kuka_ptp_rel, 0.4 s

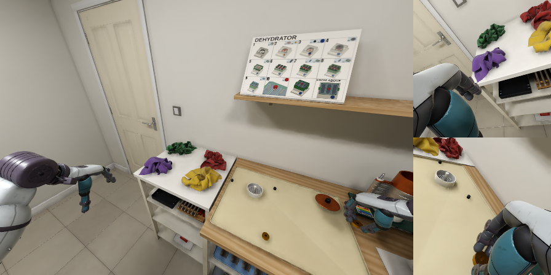R joints 39 84 -38 112 81 -46 0, 581 -456 154, 0 0 -100, 90 44 0, 20, tips 22 36 153, 33 76 155, 9 78 155. L joints -9 46 44 132 53 -91 15, 418 551 212, 0 0 -100, -98 -18 0, 119, tips 21 14 152, 30 -130 154, 6 -130 154. Torso joints 551. Base. Camera 140 22 680, 86 22 -47, 25 -97 0

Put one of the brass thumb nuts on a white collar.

R: PTP_REL {A1 5.46, A2 -2.42, A3 3.53, A4 -4.99, A5 -5.94, A6 -8.40, A7 12.29}
R: GRIP(5.4)
R: SET_thumb({thumb_x 0.1, thumb_y 0.0, thumb_z 0.9})
R: SET_index({index_x -0.2, index_y -1.0, index_z -0.3})
